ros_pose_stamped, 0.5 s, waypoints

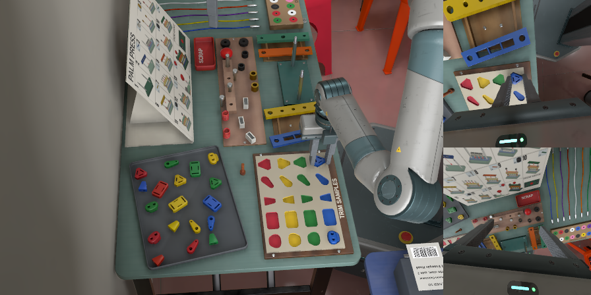R 596 85 977, 0 0 -100, 0 -100 0, 128. L 238 334 746, 0 0 -100, -92 -39 0, 30. Camera 170 1288 2029, 21 -57 -80, -95 -32 -2
right_pose: {position: {x: 0.5965, y: 0.0852, z: 0.9770}, orientation: {x: 1.000, y: 0.000, z: -0.001, w: 0.001}}
right_gripper: {position: 0.1280}
left_pose: {position: {x: 0.2378, y: 0.3336, z: 0.7457}, orientation: {x: 0.832, y: -0.554, z: 0.002, w: 0.001}}
left_gripper: {position: 0.0301}

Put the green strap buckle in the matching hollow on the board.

right_pose: {position: {x: 0.5963, y: 0.0852, z: 0.9771}, orientation: {x: 1.000, y: -0.001, z: -0.001, w: 0.001}}
left_pose: {position: {x: 0.2382, y: 0.3334, z: 0.7618}, orientation: {x: 0.833, y: -0.553, z: 0.001, w: 0.000}}
left_gripper: {position: 0.0451}
